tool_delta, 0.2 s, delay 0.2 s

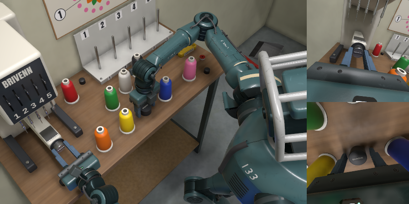R -34 884 650, -1 100 0, 70 1 71, 66. L -283 777 418, -70 0 71, 71 -1 70, 31. Base. Camera 901, 0 79 61, 100 0 0

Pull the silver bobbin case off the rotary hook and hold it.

R500500500500500500500 L499500488500500500488 B500500500
